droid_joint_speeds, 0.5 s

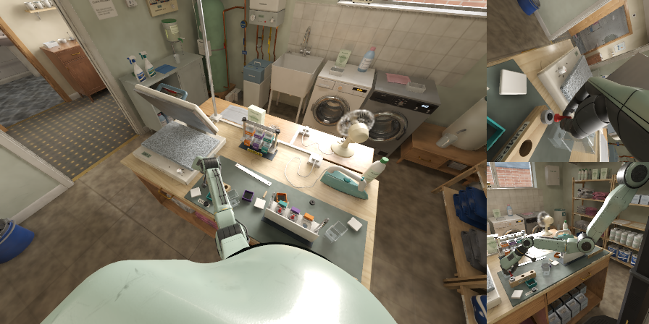R joints -51 24 73 12 -54 -56, 495 551 117, 44 4 -90, -8 100 0, 0, tips 19 43 148, 22 67 150, 8 54 75, -13 51 67. Torso joints 830. Base. Camera 95 41 944, 54 33 -78, 53 -85 0

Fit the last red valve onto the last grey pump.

[-0.29, -0.16, 0.03, -0.93, 0.36, 0.42, 1.00, 0.000, 0.000, 0.000, 0.000, 0.000, 0.000, 0.000, 0.000, 0.000, 0.000, 0.000, 0.000, 0.000, 0.000, 0.000, 0.000]
